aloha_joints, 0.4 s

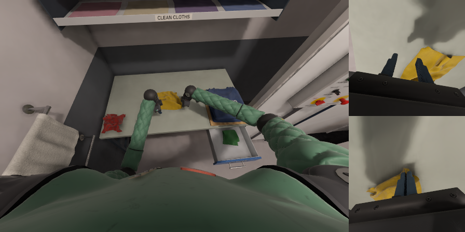R joints 42 32 -69 91 50 -70 -35, 750 -83 838, 13 18 -97, -99 3 -13, 3. L joints 6 4 -13 108 13 -101 -59, 666 116 893, 16 -17 -97, 96 25 12, 45. Torso joints 920. Base. Head 0 58. Camera 132 -2 1664, 52 0 -85, 0 -100 0
[0.111, 0.068, -0.232, 1.885, 0.219, -1.766, -1.025, 0.41, 0.740, 0.561, -1.208, 1.593, 0.877, -1.228, -0.607, 0.02, 0.920, 0.000, 0.000, 0.000, -0.002, 1.013]

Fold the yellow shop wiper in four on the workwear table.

[0.148, 0.057, -0.210, 1.835, 0.222, -1.755, -1.011, 0.41, 0.728, 0.606, -1.226, 1.649, 0.881, -1.213, -0.675, 0.00, 0.921, 0.000, 0.000, 0.000, -0.003, 1.010]
